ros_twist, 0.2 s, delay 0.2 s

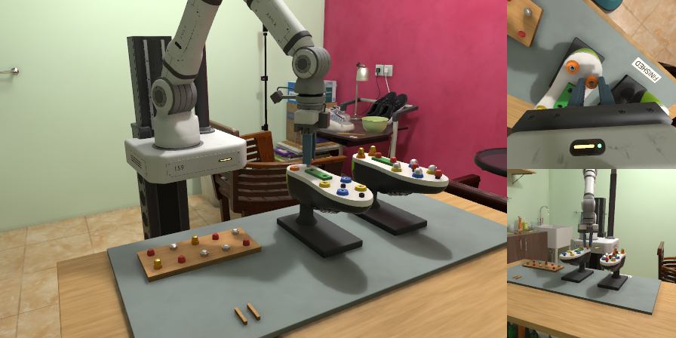R 524 166 187, -1 1 -100, -59 81 1, 23. Base. Camera 1236 -423 445, -82 49 -30, 52 85 -2

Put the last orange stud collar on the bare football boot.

twist: {linear: {x: 0.001, y: 0.001, z: -0.017}, angular: {x: 0.00, y: 0.00, z: 0.00}}
gripper: {position: 0.000}
cmd_vel: {linear: {x: 0.000, y: 0.000}, angular: {z: 0.00}}
